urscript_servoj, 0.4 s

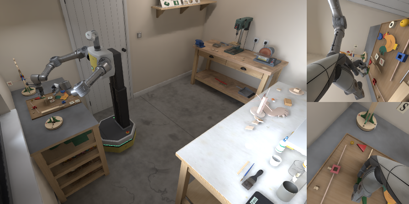R joints 62 45 -66 91 71 -88 156, 703 -188 959, 12 53 -84, -10 -83 -54, 13, tips 16 30 122, 18 70 124, 7 48 67, -11 47 60. L joints 73 50 -97 117 -14 -26 48, 591 -33 1058, 68 -23 -70, 9 97 -23, 10, tips 17 -32 122, 18 -70 124, 7 -47 80, -11 -43 71. Torso joints 822. Base. Camera 750 1804 2081, -50 -63 -59, -78 62 0
servoj([1.0893, 0.7822, -1.1541, 1.5914, 1.2345, -1.5339, 2.7209]) # right
rq_move(223) # right
set_thumb([0.016, 0.030, 0.122]) # right
set_index([0.018, 0.070, 0.124]) # right
set_middle([0.007, 0.048, 0.067]) # right
set_ring([-0.011, 0.047, 0.060]) # right
servoj([1.2670, 0.8762, -1.6960, 2.0483, -0.2506, -0.4611, 0.8418]) # left
rq_move(230) # left
set_thumb([0.017, -0.032, 0.122]) # left
set_index([0.018, -0.070, 0.124]) # left
set_middle([0.007, -0.047, 0.080]) # left
set_ring([-0.011, -0.043, 0.071]) # left
set_torso([0.822])
set_base([0.000, 0.000, 0.0000])

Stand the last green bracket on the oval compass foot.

servoj([0.9027, 0.8776, -0.9885, 1.7819, 1.2317, -1.1586, 2.5587]) # right
rq_move(255) # right
set_thumb([0.017, 0.041, 0.119]) # right
set_index([0.019, 0.060, 0.120]) # right
set_middle([0.007, 0.048, 0.068]) # right
set_ring([-0.011, 0.046, 0.061]) # right
servoj([1.2664, 0.8755, -1.6963, 2.0470, -0.2507, -0.4614, 0.8416]) # left
rq_move(231) # left
set_thumb([0.016, -0.032, 0.122]) # left
set_index([0.018, -0.069, 0.124]) # left
set_ring([-0.011, -0.044, 0.070]) # left
set_base([0.000, 0.000, 0.0002])
